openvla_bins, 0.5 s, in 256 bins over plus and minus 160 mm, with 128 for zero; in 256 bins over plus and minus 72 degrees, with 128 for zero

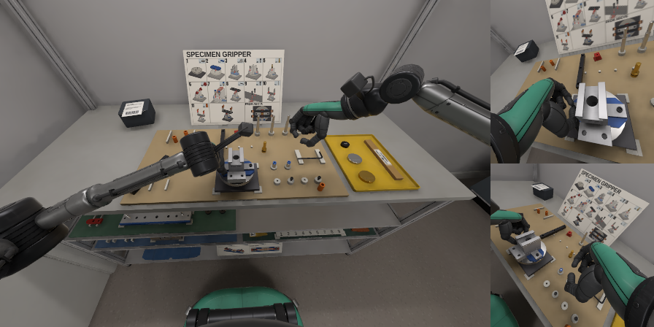R 144 -60 447, -31 74 60, -46 -67 58, 4, tips 17 33 107, 18 61 108, 6 43 74, -10 40 66, -21 39 60. L -73 13 505, 23 54 81, 51 64 -57, 0, tips 18 -37 106, 19 -57 108, 6 -43 75, -10 -40 66, -22 -39 59. Base. Head -3 40. Camera 456, 1 -67 -74

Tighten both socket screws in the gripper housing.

128 128 128 128 128 128 10 128 128 128 128 128 128 128 128 128 128 128 128 128 128 128 128 127 128 128 128 128 0 129 126 126 129 132 126 128 128 125 128 127 125 128 128 126 128 128 128 128 128
